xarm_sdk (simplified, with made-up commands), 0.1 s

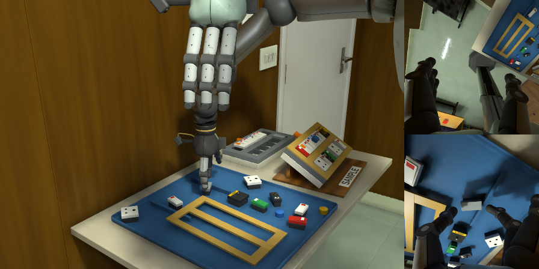R 575 -226 51, 0 -1 -100, 10 -99 1, 54, tips 0 -37 145, 23 102 129, 0 35 146, -23 103 129. L 418 247 457, 0 0 -100, 0 -100 0, 126, tips 0 76 145, 23 -74 147, 0 -74 147, -23 -74 147. Base. Camera 279 813 598, 27 -90 -35, -96 -28 -2
right.set_servo_cartesian([575.1, -226.3, 51.5, 179.6, 0.3, 5.9])
right.set_gripper_position(367)
right.move_thumb(0.0, -37.0, 145.0)
right.move_index(23.0, 102.4, 128.9)
right.move_middle(0.0, 35.2, 146.5)
right.move_ring(-23.0, 102.8, 129.1)
left.set_servo_cartesian([418.0, 246.8, 456.5, 180.0, 0.1, 0.1])
left.set_gripper_position(850)
left.move_thumb(0.0, 75.7, 144.9)
left.move_index(23.0, -74.1, 146.5)
left.move_middle(0.0, -74.1, 146.5)
left.move_ring(-23.0, -74.1, 146.5)
base.move(0.0, 0.0, 0.0)

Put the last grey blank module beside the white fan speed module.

right.set_servo_cartesian([575.4, -225.7, 38.2, 179.6, 0.2, 6.0])
right.set_gripper_position(372)
right.move_thumb(0.0, -37.9, 145.2)
right.move_index(23.0, 102.5, 128.8)
right.move_middle(0.0, 36.0, 146.6)
right.move_ring(-23.0, 102.6, 129.3)
left.set_servo_cartesian([418.3, 246.9, 456.4, 180.0, 0.1, 0.1])
